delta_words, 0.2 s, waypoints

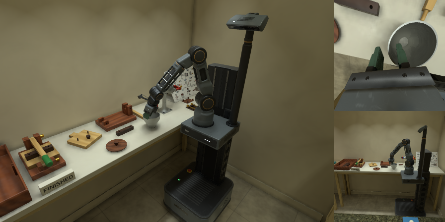R -122 621 1182, -34 92 19, 34 -6 94, 34. Base. Camera 745, 1 44 90, 100 -2 0

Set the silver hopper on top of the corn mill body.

R down 18 B500500500
